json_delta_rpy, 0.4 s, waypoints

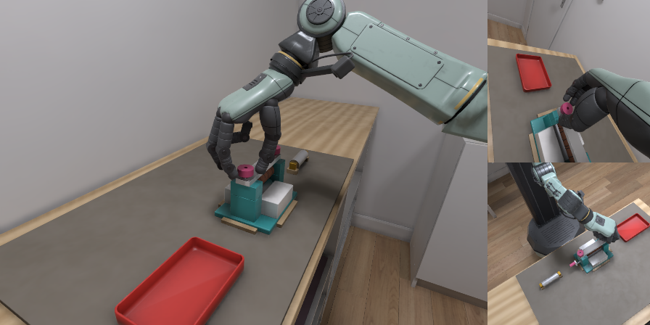R 716 15 129, 0 0 -100, 76 65 0, 33, tips 20 30 149, 30 82 150, 8 82 149, -13 49 78. Camera 522 415 334, 41 -82 -41, -89 -46 2

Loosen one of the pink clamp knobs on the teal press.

{"arm": {"position": {"x": -0.2, "y": 0.4, "z": -0.4}, "rotation": {"roll": -0.5, "pitch": -0.2, "yaw": -33.7}, "grip": 0.28, "thumb": {"thumb_x": 0.3, "thumb_y": 0.5, "thumb_z": -0.7}, "index": {"index_x": -0.1, "index_y": -0.1, "index_z": 0.0}, "middle": {"middle_x": 0.0, "middle_y": -0.3, "middle_z": -0.1}, "ring": {"ring_x": 0.0, "ring_y": -0.2, "ring_z": 1.6}}}
